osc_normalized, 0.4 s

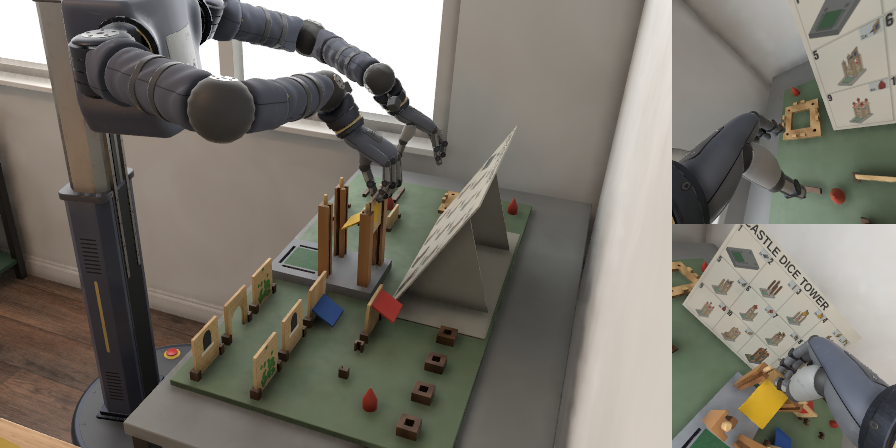R 538 -115 212, 0 -1 -100, 100 -2 0, 1, tips 15 41 124, 21 58 125, 5 56 125, -13 53 122, -28 55 110. L 600 239 134, 0 -1 -100, -97 -26 0, 88, tips 15 5 125, 21 -97 127, 4 -99 125, -12 -100 122, -28 -100 105. Base. Camera 648 -1292 784, -14 87 -48, 99 17 2

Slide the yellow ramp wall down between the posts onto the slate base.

[-0.002, -0.001, -0.313, -0.007, -0.002, -0.006, 1.00, 0.000, 0.000, 0.000, 0.000, 0.000, 0.000, 0.000, 0.000, 0.000, 0.000, 0.000, 0.000, 0.000, 0.000, 0.000, 0.000, 0.000, 0.000, 0.000, 0.000, 0.000, -0.84, 0.000, 0.000, 0.000, 0.000, 0.000, 0.000, 0.000, 0.000, 0.000, 0.000, 0.000, 0.000, 0.000, 0.000, 0.000, 0.000, 0.000, 0.000]
